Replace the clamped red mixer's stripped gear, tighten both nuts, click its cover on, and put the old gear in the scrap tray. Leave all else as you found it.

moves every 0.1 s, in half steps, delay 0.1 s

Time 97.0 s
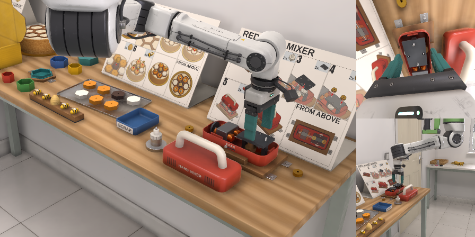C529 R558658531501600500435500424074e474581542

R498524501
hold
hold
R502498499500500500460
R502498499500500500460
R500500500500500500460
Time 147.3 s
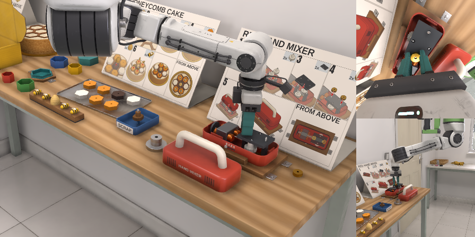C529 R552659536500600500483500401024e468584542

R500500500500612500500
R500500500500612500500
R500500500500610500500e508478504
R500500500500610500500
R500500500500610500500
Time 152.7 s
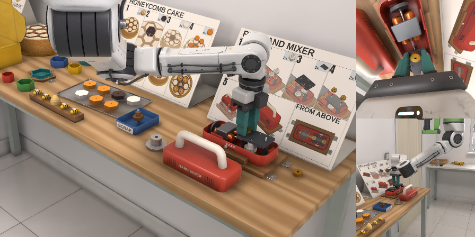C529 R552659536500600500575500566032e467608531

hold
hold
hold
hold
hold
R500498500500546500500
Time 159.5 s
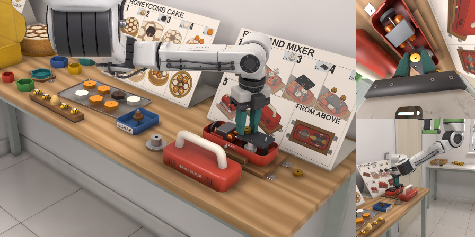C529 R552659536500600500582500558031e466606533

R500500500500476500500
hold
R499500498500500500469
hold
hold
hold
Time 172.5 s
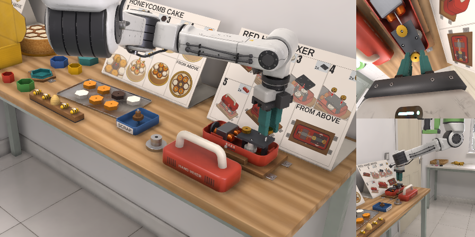C529 R564653526500600500583500555024e479591538

hold
hold
R499500498
hold
R500500500
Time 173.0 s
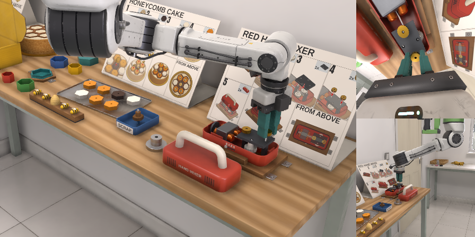C529 R564655526500600500582500557024e479592538

hold
R500502500
R500506500
R500512500
R500518500
R500516500
hold
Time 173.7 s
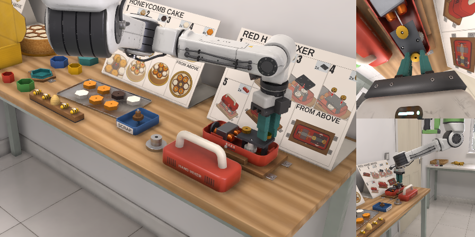C529 R564658526500600500582500557024e479594537

hold
R501502502500544500500
R501500502500590500500
R501500502500610500500
R501500502500612500500
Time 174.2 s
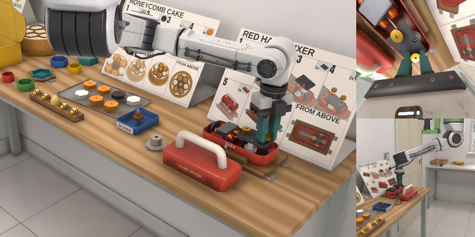C529 R564658526500600500598500519024e480589539

R501500502500612500500
R501500502500612500500
R501500502502612499500
R501500502502612499500
R501500502500612500500
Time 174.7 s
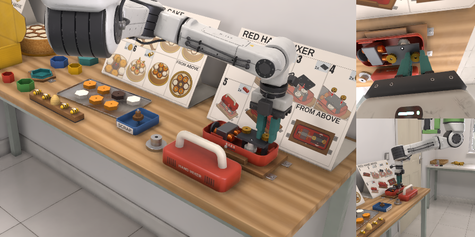C529 R564658526500600500568500426024e481580541

R501500502500614500500
R501500502500614500500e502480503
R503500500500612500500
R503500500500612500500
R503500500499612498500
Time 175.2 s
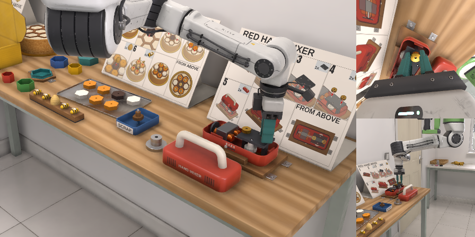C529 R564658526500600500472500404024e484574542

R501500502499612498500
R501500502500612500500
R503500500502612499500
R502500499500612500500
R502500499500614500500
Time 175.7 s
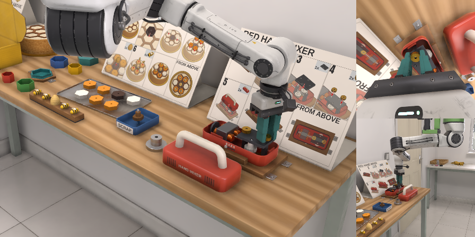C529 R564658526500600500404500473024e486568542

R502500499500614500500
R500500500500612500500
R500500500500610500500
R500500500500610500500
R502500499500612500500
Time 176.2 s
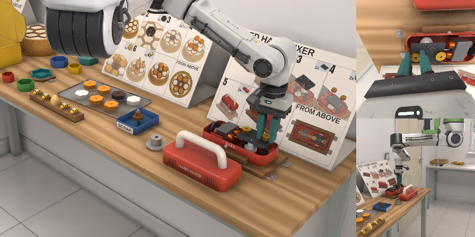C529 R564658526500600500427500569024e488562542

R502500499500612500500
R502500499499604498510
R500500500500566500508e500498503
hold
hold
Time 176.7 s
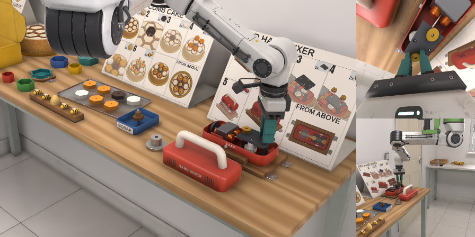C529 R564658526500600500499500600028e489560541

R501498502
hold
hold
hold
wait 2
R499500498500456500500
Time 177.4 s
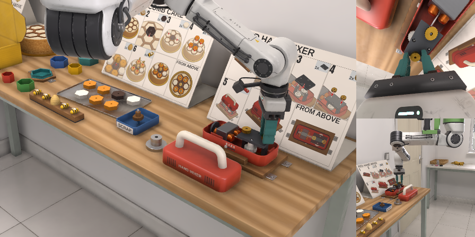C529 R564658526500600500499500600032e489560541

R499500498500410500500
R500498500500390500500
R500500500500390500500
R500500500500390500500
R500500500500388500500
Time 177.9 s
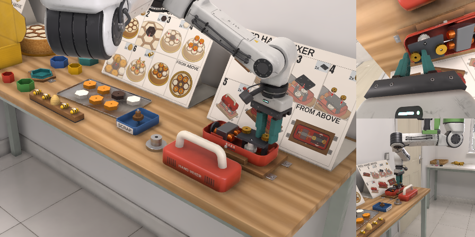C529 R564658526500600500419500559032e488563542

R500498500500388500500e488522501
R499500498500390500500
R500500500500390500500
R500500500500390500500
R500498500500388500500
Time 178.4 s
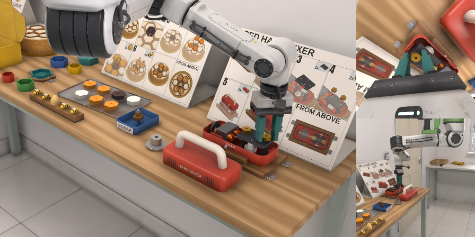C529 R564658526500600500407500462032e485569542

R499500498500388500500
R499500498500390500500
R500500500500390500500e489528499
R500500500500390500500
R500500500500388500500
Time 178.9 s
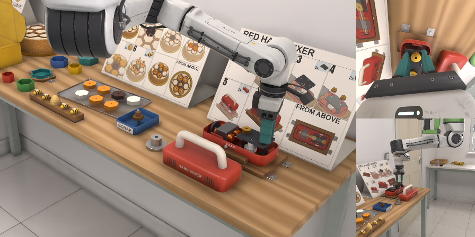C529 R564658526500600500484500401032e483575542

R499498498500388500500
R500498500500390500500
R500500500500390500500
R500500500501390502500
R499500498501388502500e494536492
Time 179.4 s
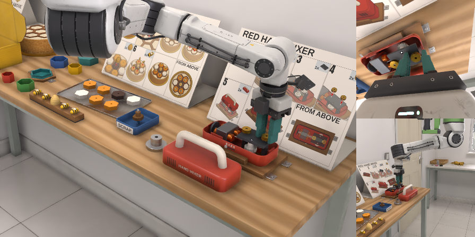C529 R564658526500600500576500435032e481582541

R500500500500388500500
R500500500500390500500
R500500500500390500500
R499500498500390500500
R500500500500396500500
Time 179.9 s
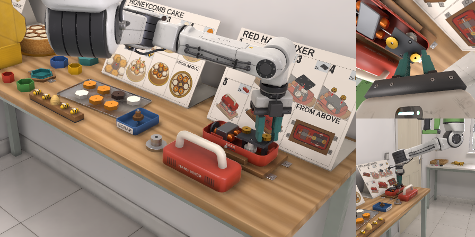C529 R564658526500600500595500530032e479591538

R500500500500434500500
R500500500
R500498500500496500500
R500498500500500500468
hold
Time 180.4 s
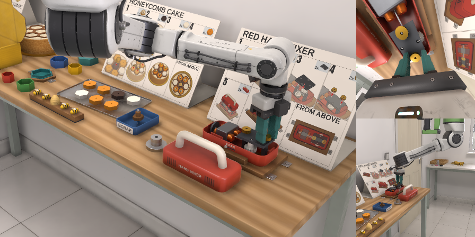C529 R564658526500600500582500557032e479594537

hold
hold
hold
hold
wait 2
R500500500500546500500
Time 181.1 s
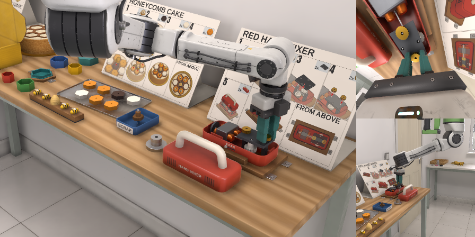C529 R564658526500600500582500557024e479594537

R502500499500590500500
R502500499500610500500
R500500500500610500500
R500500500502610499500
R500500500502610499500
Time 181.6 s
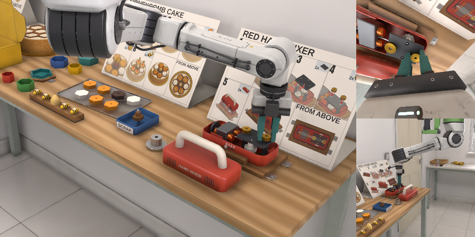C529 R564658526500600500595500468024e480585540

R500500500500612500500
R500500500500612500500
R500500500500612500500
R500500500500610500500
R500500500500610500500
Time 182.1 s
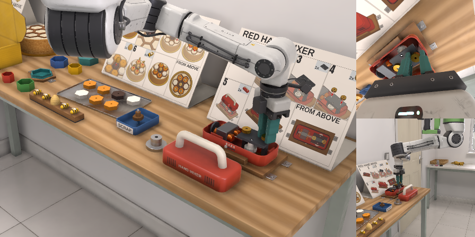C529 R564658526500600500522500403024e483577541

R500500500500612500500
R500500500500612500500
R498500501500610500500e506486501
R498500501500610500500
R498500501500610500500
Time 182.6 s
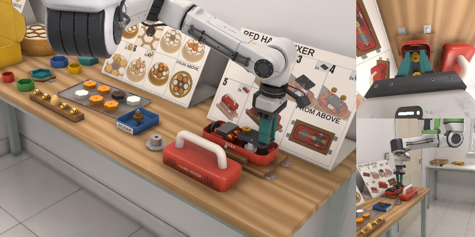C529 R564658526500600500429500430024e485571542

R500500503500612500500
R500500503500612500500
R501500502500610500500
R501500502502610499500
R501500502502610499500
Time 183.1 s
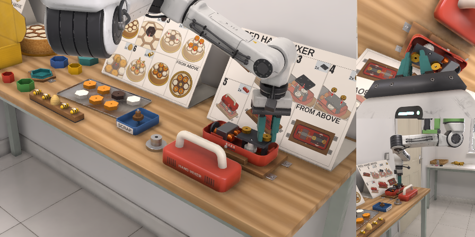C529 R564658526500600500403500524024e487565542

R501500502502612499500
R501500502502612499500
R501500502500610500500
R501500502500610500500
R501500502502604499510
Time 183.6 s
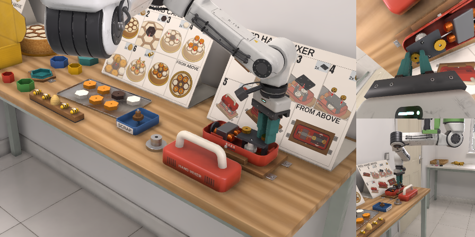C529 R564658526499600500470500595024e489560542

R501500502502566499508
R503500500500526500500
R503500500500504500500
hold
hold
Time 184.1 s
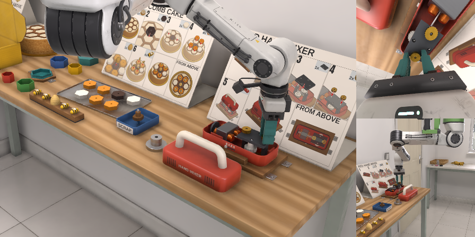C529 R564659526500600500499500600032e490559541

hold
hold
R500498500500454500500
R500498500500410500500e487516503
R500500500500392500500
R500500500500390500500
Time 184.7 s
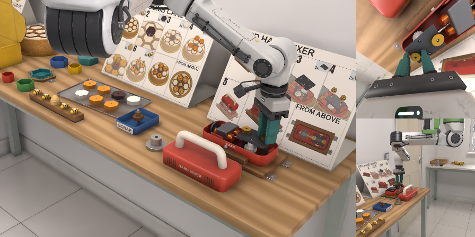C529 R564658526500600500449500586032e488562542

R499500498500388500500
R499498498500388500500
R500500500500390500500
R500500500500390500500
R498500501500388500500
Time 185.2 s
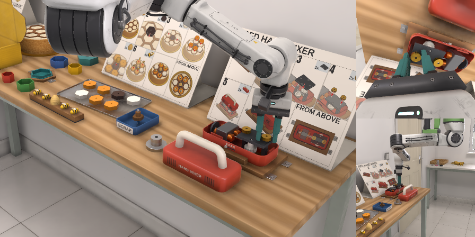C529 R564658526500600500400500502032e486566542

R500500500500388500500
R500500500500390500500e490526500
R499498498500390500500
R499498498500390500500
R500498500500388500500
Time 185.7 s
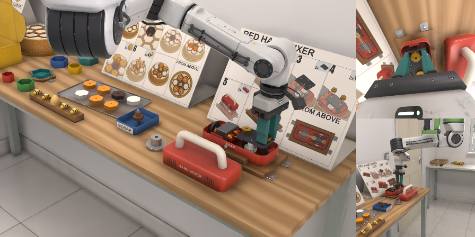C529 R564658526500600500446500416032e484572542

R500500500500388500500
R500500500500390500500
R500500500500390500500
R502500499500388500500e494532495
R500500500500388500500
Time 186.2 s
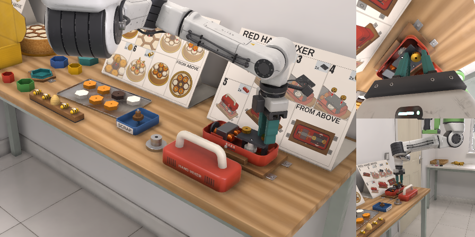C529 R564658526500600500544500410032e482579541

R499500498500390500500
R500500500500390500500
R500500500500390500500
R500500500500390500500
R499498498500390500500
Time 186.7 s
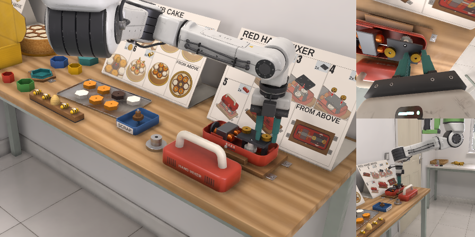C529 R564658526501600500600499490032e480587540

R499500498501388502500
R500500500500396500500
R500500500500434500500
hold
hold
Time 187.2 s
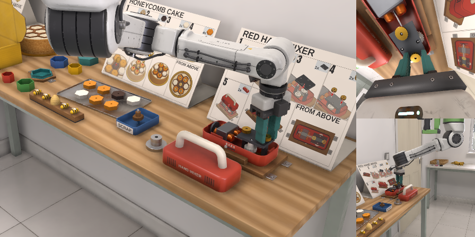C529 R564658526500600500582500557032e479593538

R500500500500500500469
hold
hold
hold
hold
hold
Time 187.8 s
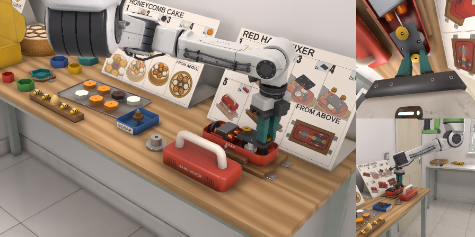C529 R564658526500600500582500557023e479593538

hold
hold
R502500499500546500500
R502500499500592500500
R502500499500610500500
R502500499500610500500
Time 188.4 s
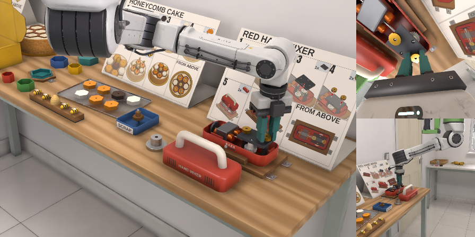C529 R564659526500600500600500508022e480588539

R500500500500610500500e508474507
R500500500500610500500
R499500498500612500500
R499500498500612500500
R499500498500610500500
